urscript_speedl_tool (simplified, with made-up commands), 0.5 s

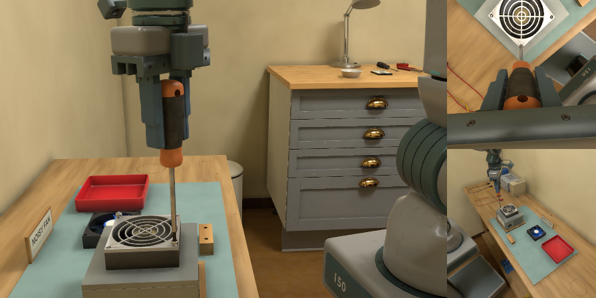R -65 137 490, 1 100 0, 57 -1 82, 32. Camera 408, 0 30 95, 100 0 0

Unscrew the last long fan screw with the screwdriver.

speedl(in_tool([-0.001, 0.006, -0.011, 0.02, -0.03, 1.44]), a=5)
rq_move(203)
